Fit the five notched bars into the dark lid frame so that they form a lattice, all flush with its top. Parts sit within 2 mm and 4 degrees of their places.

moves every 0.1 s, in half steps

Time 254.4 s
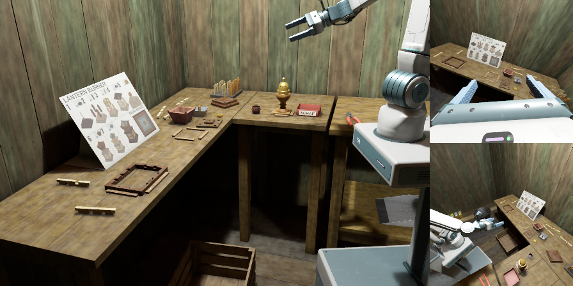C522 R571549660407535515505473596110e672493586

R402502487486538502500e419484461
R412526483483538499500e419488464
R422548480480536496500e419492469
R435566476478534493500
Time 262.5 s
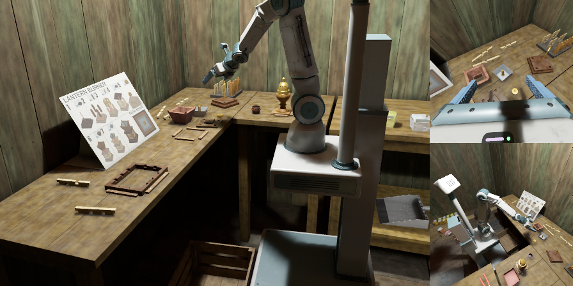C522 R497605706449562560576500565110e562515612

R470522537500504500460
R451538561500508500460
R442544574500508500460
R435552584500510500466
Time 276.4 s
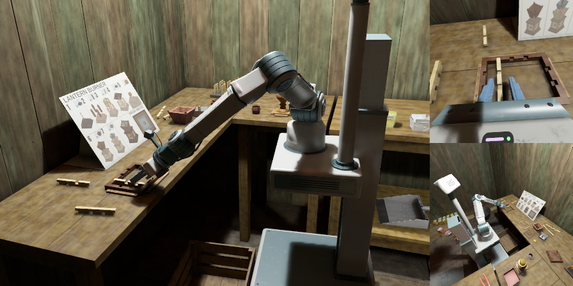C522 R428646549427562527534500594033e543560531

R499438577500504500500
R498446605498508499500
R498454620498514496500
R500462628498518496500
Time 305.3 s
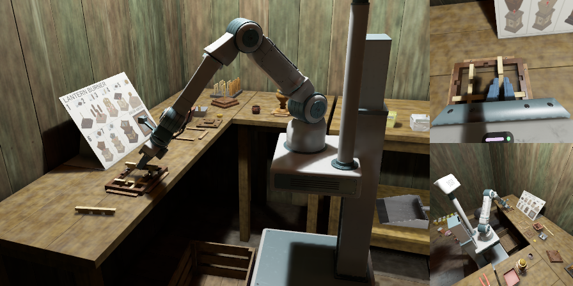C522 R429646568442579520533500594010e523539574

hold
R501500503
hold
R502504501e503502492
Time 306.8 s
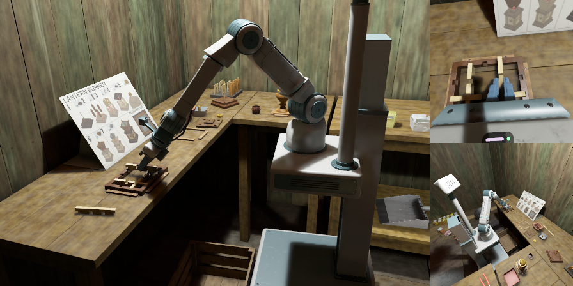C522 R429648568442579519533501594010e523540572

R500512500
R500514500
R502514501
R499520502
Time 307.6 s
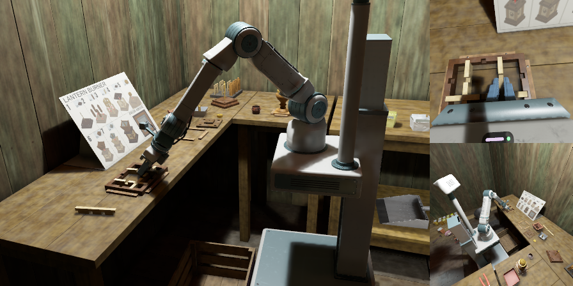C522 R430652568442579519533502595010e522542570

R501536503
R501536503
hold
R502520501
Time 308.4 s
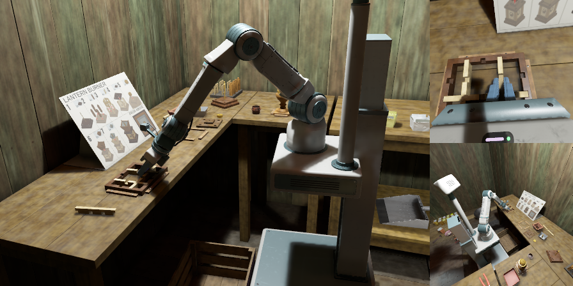C522 R429653568440578520533501594010e523543567

hold
R502506501498500496516
R502502501
R504484501
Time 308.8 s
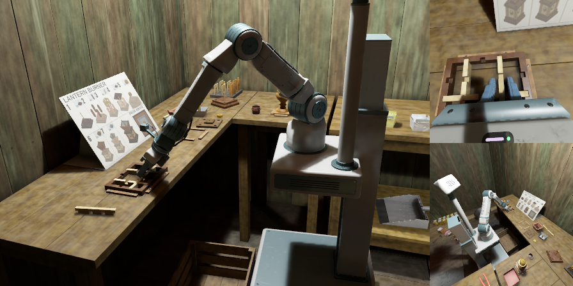C522 R429653568441579520533501594026e522543569

R508466498499500497500
R519462494498500489500
R528470490495500479500
R530484491493500478500
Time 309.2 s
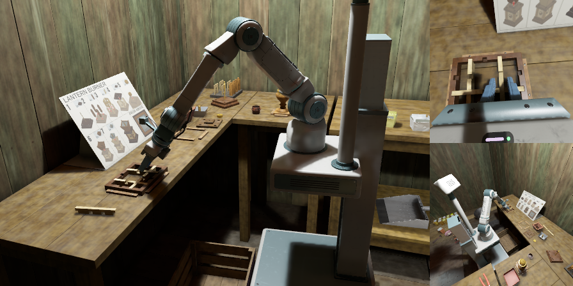C522 R433647567447583518533500594026e523537578

R527498489494500481500
R516504491
hold
hold
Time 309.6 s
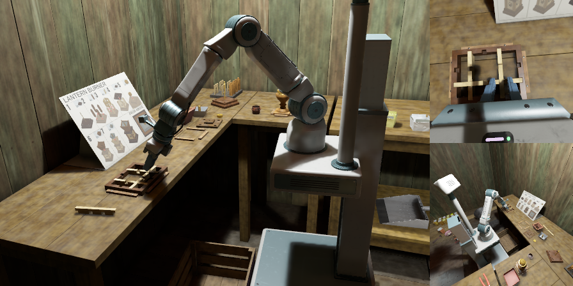C522 R436646566454587516533500594026e523537583

hold
R500502500498500499474
R500504500
R500510500
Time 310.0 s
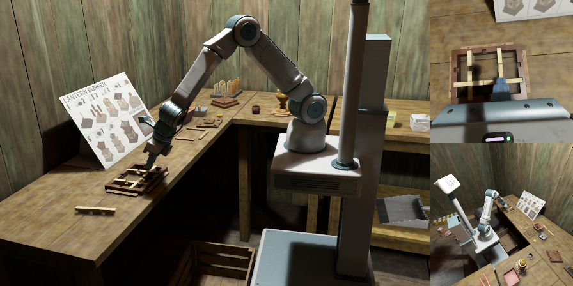C522 R436647566455588515533501594000e522537583

R500512500
R502516501
R502518501
R500520500
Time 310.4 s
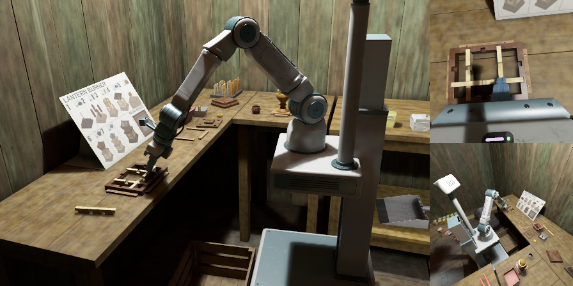C522 R437649566454588515533501594000e521538582

R500526500
R501530503501500498500
R501534503
R501536503
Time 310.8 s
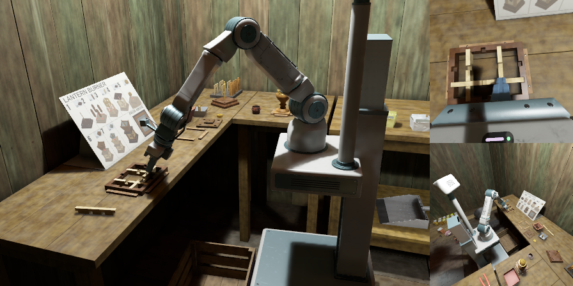C522 R436649566453587516533501594000e521538581

R501534503
R501520503
R501506503
R501504503
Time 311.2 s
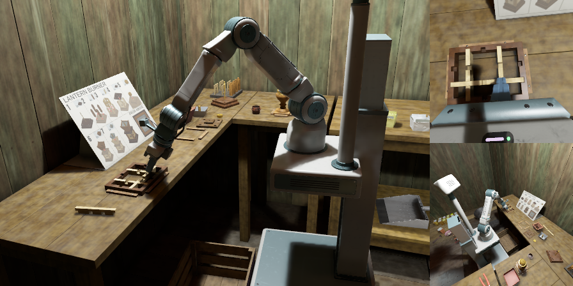C522 R437649566454587516533500594000e521538582

hold
hold
R499496502501500498533
R501486503
R500466507
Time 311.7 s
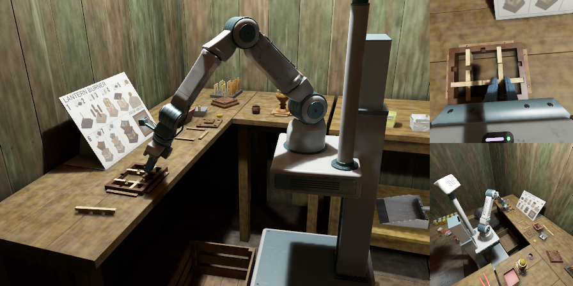C522 R436648566455588516533500594031e522537583

R502448518
R504440547499494502500
R509442576499488502500
R511448604501484503500
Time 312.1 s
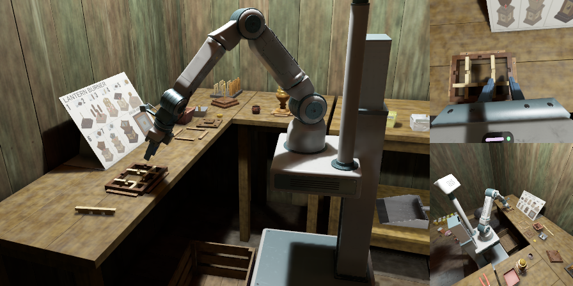C522 R438637575453587514529500596033e528531592

R512456614501480503500
R511466622501476503500
R512470624499476504500
R512476617499476504500e539486585
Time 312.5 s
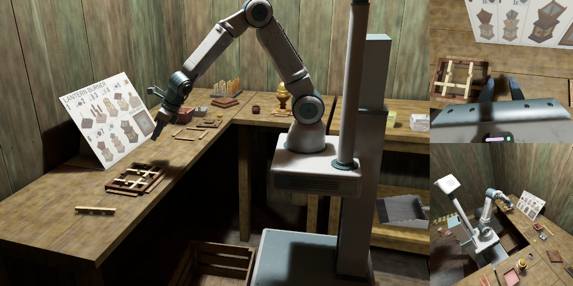C522 R440629599450586507514500599033e537525609

R512480610499478504500e535492584
R510484606501478503500e533500590
R512486607501478503500
R511486609498478503500
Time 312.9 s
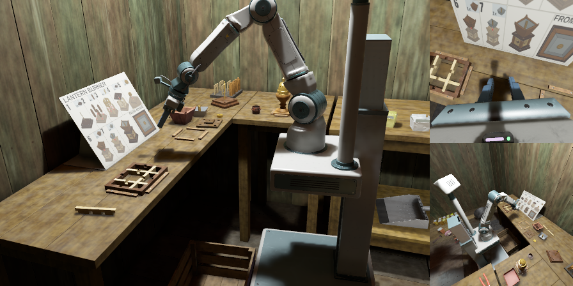C522 R443626621447585499498500600033e544524627

R512486614498478503500
R513488623499478504500
R514488626499476504500e559564647
R517490628499476504500e568592660
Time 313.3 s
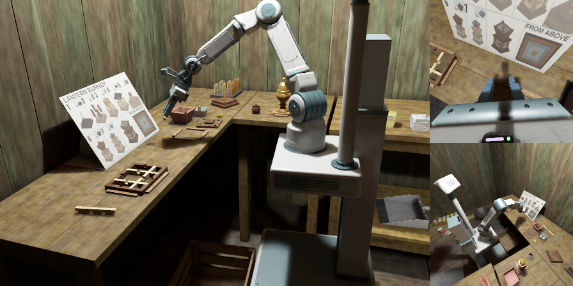C522 R446624645447584490482500598033e554533654

R515490634499480504500e566602644
R515492631499482504500e554596609
R514494628499482504500e539586582
R516498629498484503500e529580564
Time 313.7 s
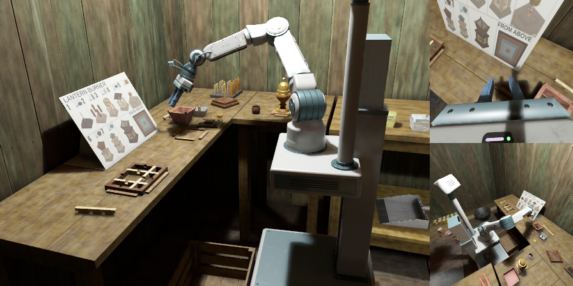C522 R449622672446583482468500595033e565552678

R516500629499490502500
R514502628499494502500
R513504630
R513508630
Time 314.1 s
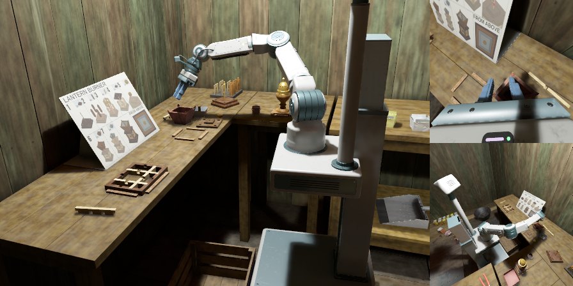C522 R453622699447582478463501593033e568567687

R513510627
R513514623
R513518613
R510520599
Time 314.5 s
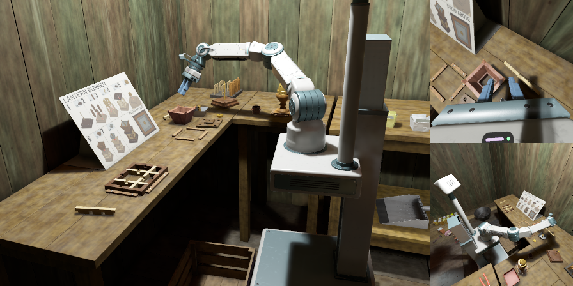C522 R456625724447582478463501593033e561579691

R505524581
R499528565
R492528543
R488524525
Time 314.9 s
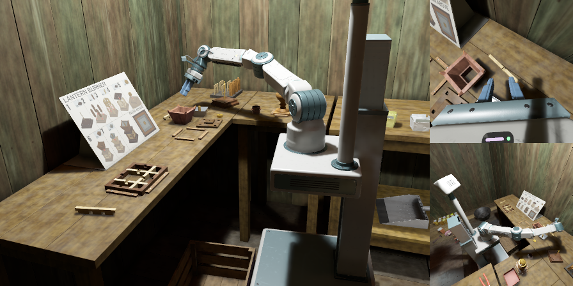C522 R456630738447582478463501593033e551588690

R491512513
R497504505
hold
hold
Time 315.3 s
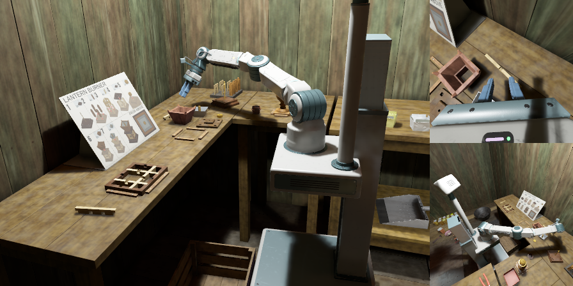C522 R455631739447582479463500593033e547590689

R483514493500500500531
R467526487
R455538481
R456540482502498501500
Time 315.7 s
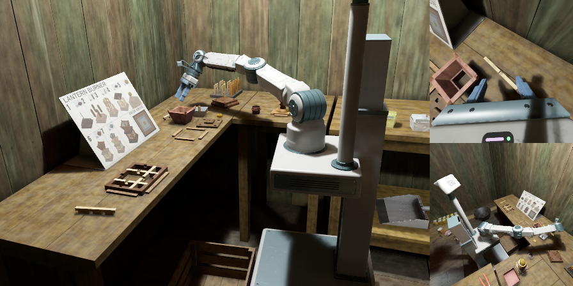C522 R449636737447582478463501593064e542593688

R461546486
R467550487
R480554491
R491554496
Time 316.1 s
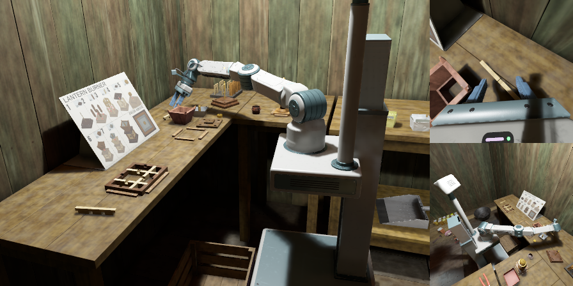C522 R442646735447582478462500593064e536599686

R496546499
R498534499
R500518500
R502506501
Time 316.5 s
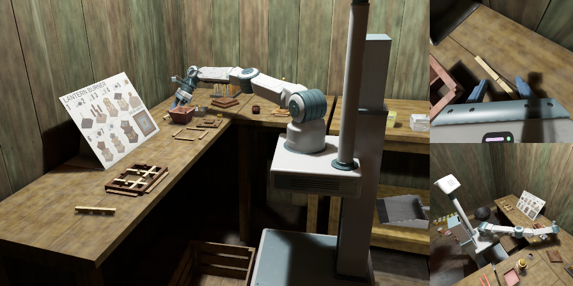C522 R442653735447582479462500593064e536603686

hold
hold
R500500500500500500460
R500500500500500500460
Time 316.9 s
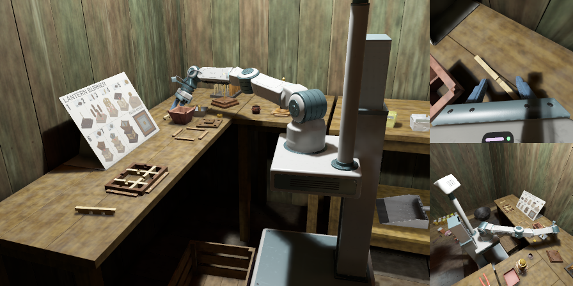C522 R442654735447582479462500593061e536603686

R500500500500500500460
R500500500500500500486
hold
hold
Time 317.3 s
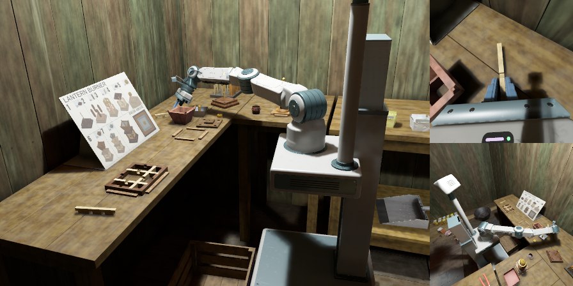C522 R442654735447582479462500593016e536603686

hold
hold
R501498498500500500484
hold
R500498500
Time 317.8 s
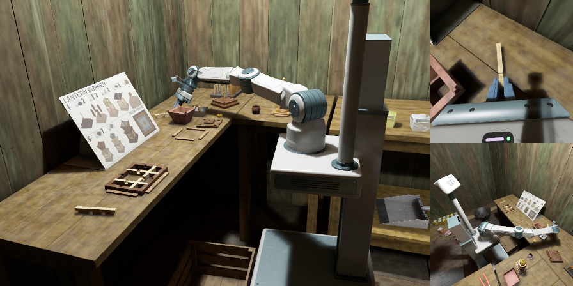C522 R442653735447582479462500593010e537603686

hold
hold
R500500500
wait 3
R503476495
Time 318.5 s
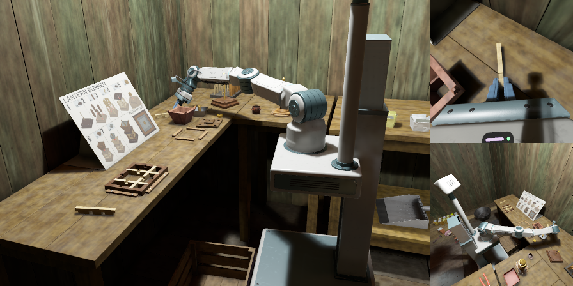C522 R442653735447582479462500593010e536603686

R508448488
R515416481
R519400472500498500500
R515390457500494500500e542416502
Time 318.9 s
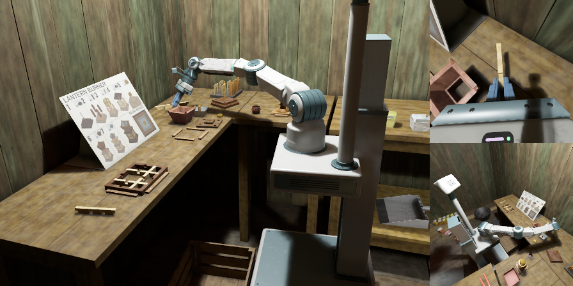C522 R444639731447582479462499593010e544593689

R508392438500488500500e532420495
R501412409498484499500
R499438388498480499500
R497462372500478500500
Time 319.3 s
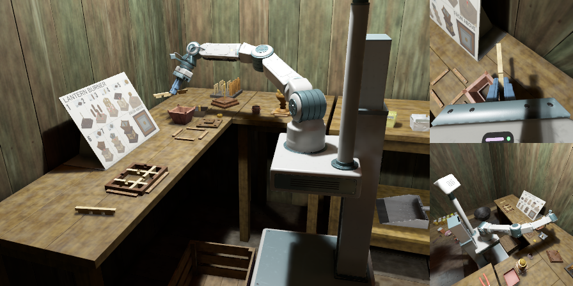C522 R445621714449582473453500588010e552578688

R496476367499478502500
R496486367499478502500
R496492367500478500500
R492496366498478499500
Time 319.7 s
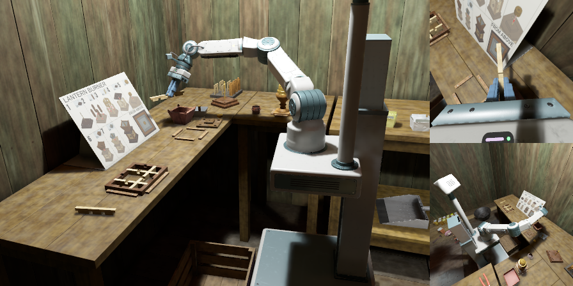C522 R444618686454582466440499580010e557570686

R490500365498478499500
R488504366499478502500e480480484
R488506366499480502500
R486508367500480500500
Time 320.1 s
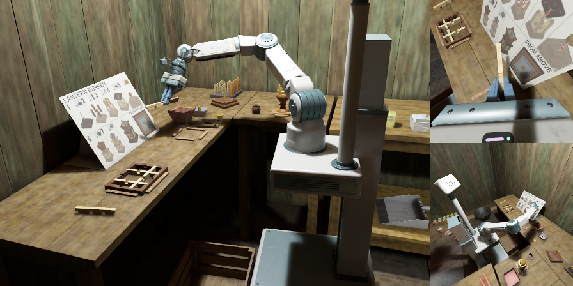C522 R442619659459582459429499570010e553566683

R485510369500480500500
R483512369500480500500
R483516369498480499500
R483518369498480499500
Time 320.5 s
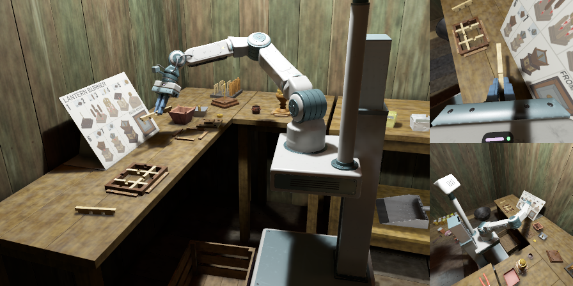C522 R438621632466582454419500559010e543565678

R481520371499480502500e438500463
R481520371499482502500
R479522372500482500500
R477526373500482500500
